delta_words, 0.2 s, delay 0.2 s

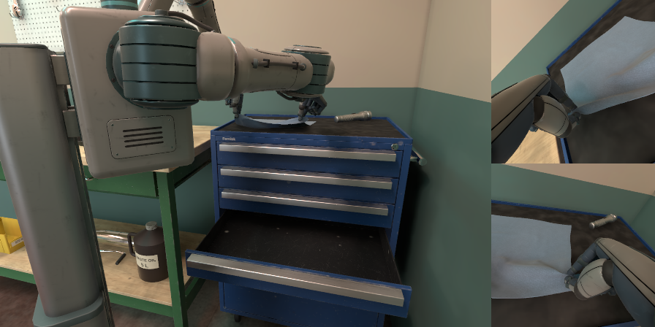R 201 162 1044, -33 90 27, 68 3 74, 0, tips 16 43 121, 18 57 121, 7 33 70, -8 29 64, -17 31 56. L -35 162 1138, 2 100 2, -31 2 -95, 0, tips 15 -44 119, 17 -58 121, 7 -32 70, -8 -29 64, -17 -31 56. Camera 606, -1 30 95, 100 2 0

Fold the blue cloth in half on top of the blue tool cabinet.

R left 9 up 70 near 4 tipaway 2 cw 7 tipright 2t501511495i501486496m500500499r500500499l501500501 L left 2 up 69 away 15 tipaway 1 cw 7 tipright 1t504477488i505529487m500500500r500500499l500500501
